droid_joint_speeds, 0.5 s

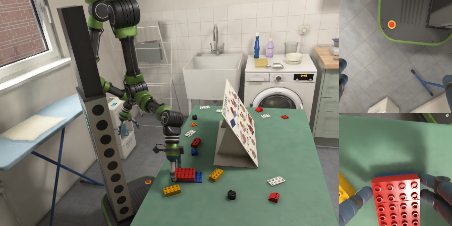R joints 86 -7 99 -27 -63 -133, 65 -607 911, 2 2 -100, 59 80 3, 64, tips 0 -40 144, 12 41 147, -12 41 146. L joints 0 -29 79 0 -87 0, 104 219 722, 4 0 -100, -100 0 -4, 126, tips 0 75 145, 12 -74 147, -12 -74 147. Torso joints 802. Base. Camera -292 -1398 1627, 37 81 -44, 88 -46 -11

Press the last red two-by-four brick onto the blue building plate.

[-0.01, -0.01, 0.14, 0.02, -0.13, -0.06, 0.36, 0.000, -0.017, 0.002, 0.000, 0.010, 0.000, 0.000, 0.010, 0.000, -0.01, 0.00, 0.00, 0.00, 0.00, 0.01, 0.00, 0.000, 0.000, 0.000, 0.000, 0.000, 0.000, 0.000, 0.000, 0.000, 0.001, 0.000, 0.000, 0.000]
